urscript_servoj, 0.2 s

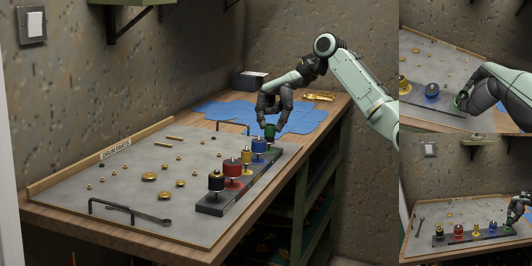R joints 22 -9 133 24 -93 -9, 461 -28 110, -1 25 -97, 100 1 -1, 15, tips 19 32 149, 20 79 150, 8 53 83, -13 49 74. Torso joints 711. Base. Camera -164 1154 514, 57 -76 -31, -80 -60 1
servoj([0.3830, -0.1503, 2.3193, 0.4233, -1.6149, -0.1647])
rq_move(222)
set_thumb([0.019, 0.032, 0.149])
set_index([0.020, 0.079, 0.150])
set_middle([0.008, 0.053, 0.083])
set_ring([-0.013, 0.049, 0.074])
set_torso([0.711])
set_base([0.000, 0.000, 0.0000])

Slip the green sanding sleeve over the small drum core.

servoj([0.3829, -0.1693, 2.2904, 0.4223, -1.5691, -0.1842])
rq_move(255)
set_thumb([0.020, 0.037, 0.148])
set_index([0.020, 0.075, 0.149])
set_middle([0.008, 0.053, 0.082])
set_ring([-0.013, 0.049, 0.073])
set_base([0.000, 0.000, 0.0003])
